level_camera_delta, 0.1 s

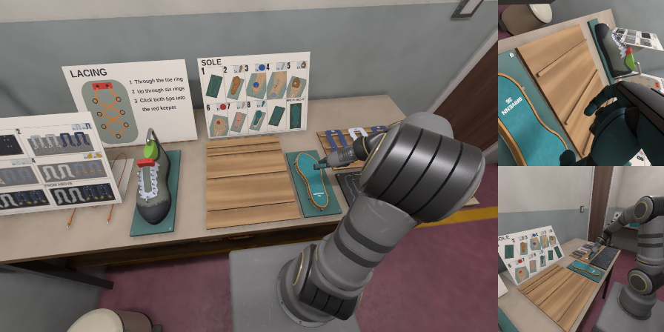R 241 528 384, -4 93 36, -99 0 -12, 31, tips 13 9 91, 13 69 92, 5 36 62. Base. Camera 647, 0 80 59, 100 0 0

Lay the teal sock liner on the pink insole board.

R506475497515500502501t500500500i500500500m500500500 B500500500
